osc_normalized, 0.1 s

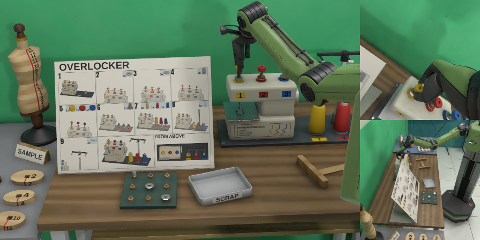R 655 -494 246, 0 0 -100, 65 -76 0, 11, tips 15 29 125, 15 66 126, 6 44 74, -10 40 66. Base. Camera -71 756 856, 54 -69 -48, -80 -60 -3

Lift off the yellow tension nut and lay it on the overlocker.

[0.000, -0.001, 0.003, 0.000, 0.000, 0.000, 1.00, 0.003, 0.019, -0.006, 0.006, -0.016, -0.006, 0.000, 0.000, -0.006, 0.000, 0.000, -0.006, 0.000, 0.000, 0.000]
